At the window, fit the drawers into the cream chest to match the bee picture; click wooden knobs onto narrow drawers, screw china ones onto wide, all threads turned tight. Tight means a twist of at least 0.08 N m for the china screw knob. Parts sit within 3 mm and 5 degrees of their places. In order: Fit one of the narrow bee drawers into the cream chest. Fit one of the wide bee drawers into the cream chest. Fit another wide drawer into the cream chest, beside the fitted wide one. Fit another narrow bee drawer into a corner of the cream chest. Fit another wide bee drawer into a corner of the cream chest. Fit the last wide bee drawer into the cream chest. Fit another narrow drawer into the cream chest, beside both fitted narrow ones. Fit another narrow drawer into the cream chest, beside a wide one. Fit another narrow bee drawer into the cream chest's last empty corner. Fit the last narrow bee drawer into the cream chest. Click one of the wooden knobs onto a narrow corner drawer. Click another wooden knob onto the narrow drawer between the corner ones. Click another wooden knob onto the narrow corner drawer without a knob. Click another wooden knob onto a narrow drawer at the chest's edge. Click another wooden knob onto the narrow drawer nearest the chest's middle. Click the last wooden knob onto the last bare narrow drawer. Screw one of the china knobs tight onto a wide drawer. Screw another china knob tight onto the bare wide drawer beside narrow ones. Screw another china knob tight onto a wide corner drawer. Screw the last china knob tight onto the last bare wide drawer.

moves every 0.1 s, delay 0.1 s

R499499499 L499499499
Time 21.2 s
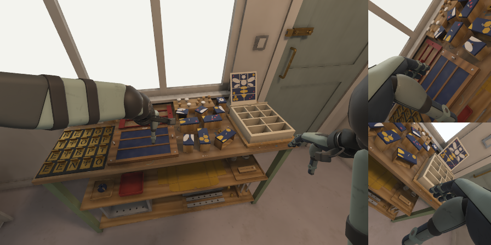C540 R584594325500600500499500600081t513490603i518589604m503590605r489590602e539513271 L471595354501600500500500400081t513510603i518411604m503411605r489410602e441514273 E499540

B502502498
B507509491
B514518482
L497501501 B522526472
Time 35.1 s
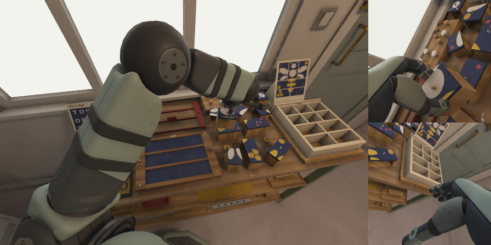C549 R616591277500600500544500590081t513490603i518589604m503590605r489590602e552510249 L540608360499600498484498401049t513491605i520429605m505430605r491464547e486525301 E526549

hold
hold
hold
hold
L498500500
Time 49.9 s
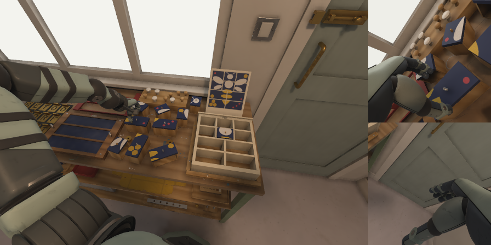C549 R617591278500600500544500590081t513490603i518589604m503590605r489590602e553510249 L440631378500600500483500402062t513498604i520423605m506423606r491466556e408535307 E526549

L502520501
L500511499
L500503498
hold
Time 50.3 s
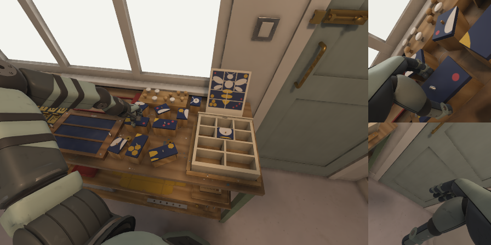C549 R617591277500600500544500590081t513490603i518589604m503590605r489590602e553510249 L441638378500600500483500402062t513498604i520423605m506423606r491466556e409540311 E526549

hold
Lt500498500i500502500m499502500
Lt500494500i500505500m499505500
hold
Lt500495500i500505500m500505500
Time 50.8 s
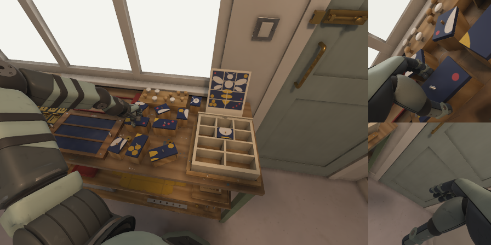C549 R617591277500600500544500590081t513490603i518589604m503590605r489590602e553510249 L441638378500600500483500402056t513495604i520427605m505426606r491466556e409540311 E526549

Lt500499500i500501500m500502500
Lt500485499i500507500m500507499r500500499
Lt502471495i499514499m500513497r500500497
Lt503463490i499519497m500517495
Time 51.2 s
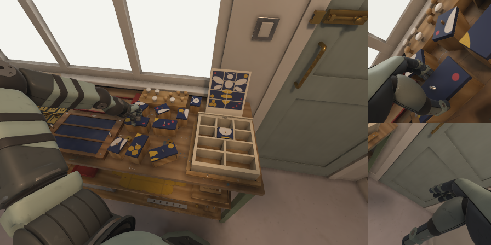C549 R617591277500600500544500590081t513490603i518589604m503590605r489590602e553510249 L441638378500600500483500402050t513491604i520429605m505429606r491466555e409540311 E526549

Lt502468492i499516498m500515496e498503500
Lt502471494i499516498m500515497r500500498e489510498
Lt501477496i499513499m500512498r500500498e482518496
Lt501482497i499510499m500509498r500500498e480523495
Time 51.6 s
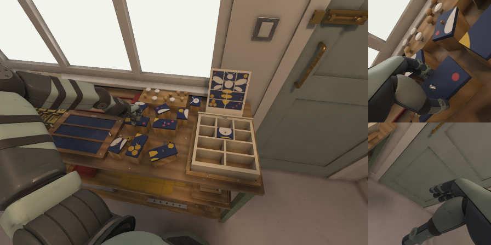C549 R617591277500600500544500590081t513490603i518589604m503590605r489590602e553510249 L441638378500600500483500402048t513490605i520430605m505429605r492466552e407542310 E526549

L501500498t501487498i499507499m499507499r500500498e481525495
Lt501490499i499506500m499505499r500500498e483525495
Lt501492500i500504500m500504500r500499498e486525496
Li500505500r500499498e488524496
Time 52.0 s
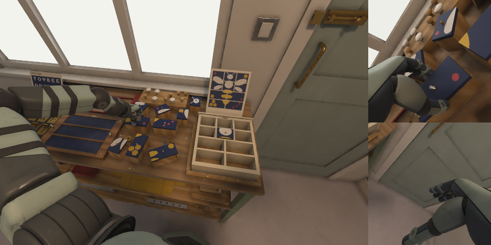C549 R617591277500600500544500590081t513490603i518589604m503590605r489590602e553510249 L441638378501600500483500402050t513491604i520429605m505429605r492466549e399552308 E526549

Lt501488499i500507500m500506499e491523498
Lt502481497i499510499m500509498r500499499e493520498
L500488498t502476496i499512499m500512498
L501473498t502477496m500511498r500499499
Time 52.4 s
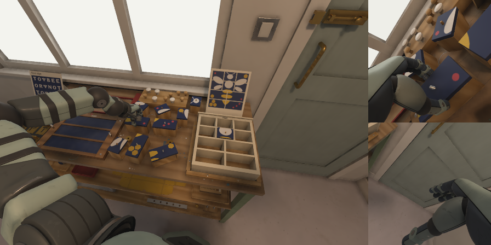C549 R617591277500600500544500590081t513490603i518589604m503590605r489590602e553510249 L441637378500600500483500401049t513491605i520430605m505429605r491464548e393562305 E526549

L502455499t501480497i499511499m500510498
L502446499t501482497i499510499m499509498e500487496
L513448495t501483498i499509500m499508499
L527460490t501484498i499508499
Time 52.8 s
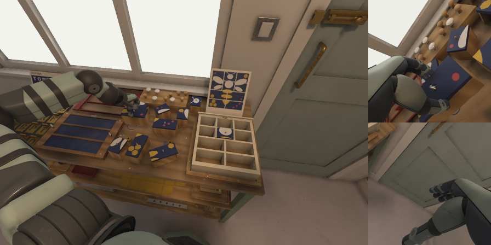C549 R617591277500600500544500590081t513490603i518589604m503590605r489590602e553510249 L441620378501600501483501401049t513491604i520430605m505430605r491464547e393559304 E526549

L542477485500500501500t501485498m500507499
L552490482t501486499
L556498480501500501500i500507500
L556499479m500506499
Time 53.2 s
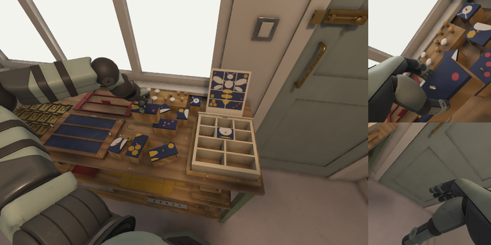C549 R617591278500600500544500590081t513490603i518589604m503590605r489590602e553510249 L462612371499600501483501401049t513492605i520430605m505430605r491464547e405543310 E526549

L556499479
L556499479501500500500t501483498i499509500m500508499e552478518
L556499480t501482498e556482516
L556499480e559485512
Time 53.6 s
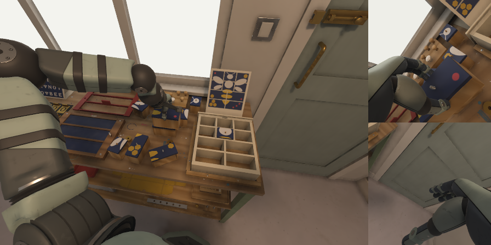C549 R617591277500600500544500590081t513490603i518589604m503590605r489590602e553510249 L482612363498600502483502402049t513491605i520429606m505430605r491464547e420535315 E526549

L556499480501500500500t501482497e562484505
L556499479501501501500t501481497i500510499m500509498e563486500
L556498479
L555499480501500500500
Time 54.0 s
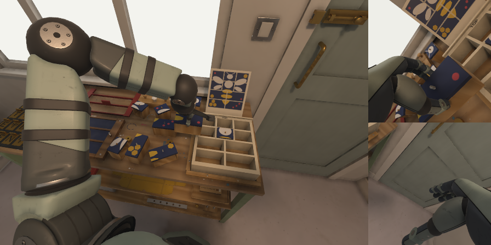C549 R617591277500600500544500590081t513490603i518589604m503590605r489590602e552510249 L505612355497600503482502402049t513491605i520429606m505429605r491464547e445528317 E526549

L555499480501500500500t500482498
L555499480t500483498i499509499m500508499
L555499480501500500500t500484498i499508499m500507499
L555499480501500500500
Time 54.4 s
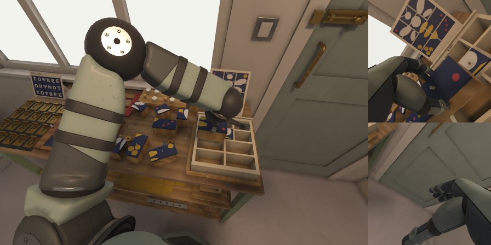C549 R617591277500600500544500590081t513490603i518589604m503590605r489590602e552510249 L528612347496600503482503402049t513491605i520430605m505430605r491464547e469527313 E526549

L553499480t501485498
L551500481501500500500i500507500
L540505485t501486499e538519484
L527511490
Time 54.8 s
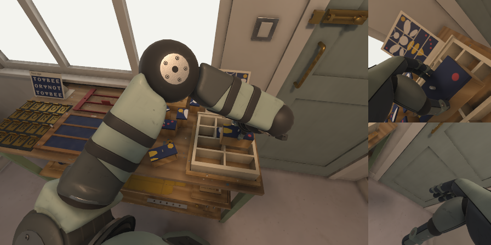C549 R617591277500600500544500590081t513490603i518589604m503590605r489590602e552510249 L550613339496600504483504402049t513491604i520429605m505429605r491464547e489532305 E526549

L513510495t501485498i499508499
Lt501483498
Lt501482498i499509500m500508499
L498499499i499509500
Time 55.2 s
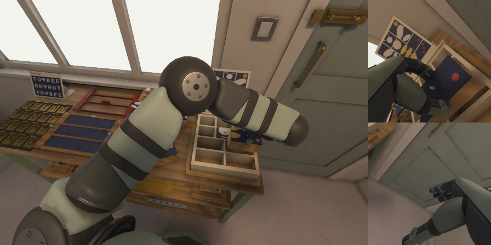C549 R616591277500600500544500590081t513490603i518589604m503590605r489590602e552510249 L555616337496600504483504402049t513491605i520430605m505430605r491464547e496536302 E526549

Lt501483498
hold
L498499500
L497500501
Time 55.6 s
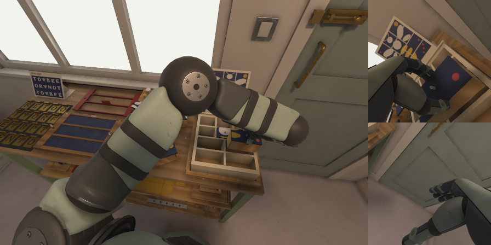C549 R617591277500600500544500590081t513490603i518589604m503590605r489590602e552510249 L555616337496600505483504402049t513491605i520430606m505429606r491464547e496536302 E526549

hold
hold
hold
L498499499500500501500
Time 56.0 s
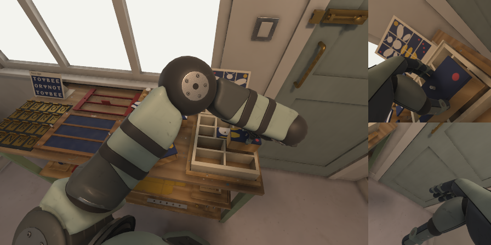C549 R617591277500600500544500590081t513490603i518589604m503590605r489590602e552510249 L555616338496600505483504402049t513491605i520430606m505429606r491464547e496536302 E526549

L498500498
L498502498502500501500
L499503497502500501500
L499504498502500502500
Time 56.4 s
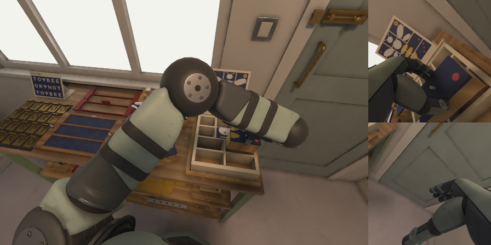C549 R617591277500600500544500590081t513490603i518589604m503590605r489590602e552510249 L555617337494600506482505402049t513491605i520430606m505429606r491464547e498537301 E526549

L499504499
L499505499
L500504498
L500502498
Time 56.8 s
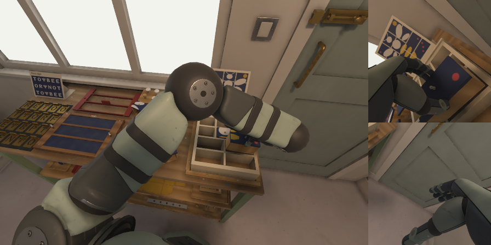C549 R617591277500600500544500590081t513490603i518589604m503590605r489590602e552510249 L555619337493599507483506402049t513491605i520430606m505429606r491464547e499538301 E526549

L501500498
L501500498
L500501499499500499500
L498501501498500498500
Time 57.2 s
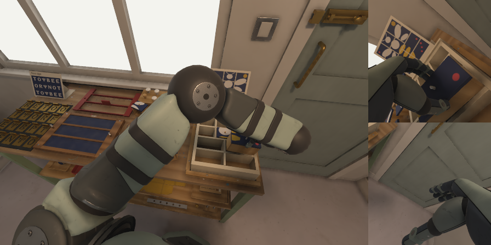C549 R617591277500600500544500590081t513490603i518589604m503590605r489590602e552510249 L556620336493599507483506402049t513491605i520430606m505429606r491464547e500539300 E526549

L496502502497500497500
L496503502497500497500
L496504502497500497500
L496504501497500498500
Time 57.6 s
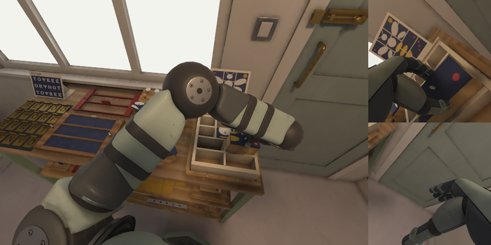C549 R617591277500600500544500590081t513490603i518589604m503590605r489590602e552510249 L555621337496600503483502402049t513491605i520430606m505429606r491464547e498539303 E526549

L496505501498500498500
L497505500
L497505500499500499500
L498505500
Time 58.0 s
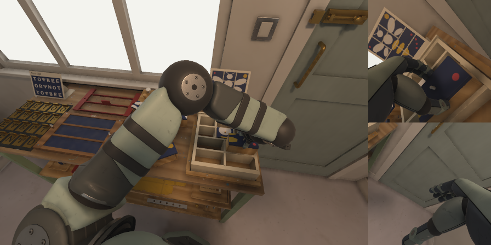C549 R617591277500600500544500590081t513490603i518589604m503590605r489590602e552510249 L554624337499600500483500401049t513491605i520430606m505429606r491464547e496540305 E526549

L498505500
L498504499
L498504499
L499505499
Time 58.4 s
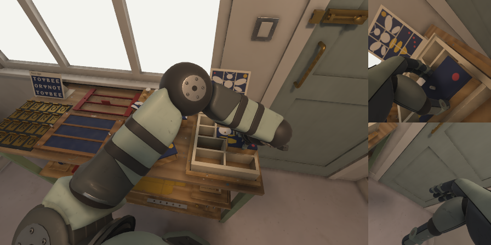C549 R617591277500600500544500590081t513490603i518589604m503590605r489590602e552510249 L554626338499600500483500401049t513491605i520430606m505429606r491464547e496541306 E526549

L499505499
L499505499
L498505499
L498504499
